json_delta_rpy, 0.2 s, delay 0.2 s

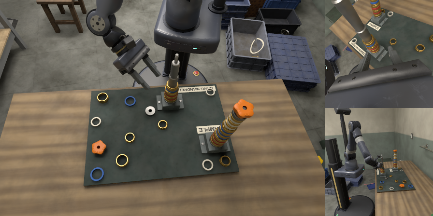R 438 -54 142, 29 70 -65, 93 -37 1, 54. Base. Camera 820 31 674, -47 -5 -88, -18 98 4

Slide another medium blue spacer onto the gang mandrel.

{"arm": {"position": {"x": 9.2, "y": -27.6, "z": -27.3}, "rotation": {"roll": -0.1, "pitch": -0.3, "yaw": -7.3}}}
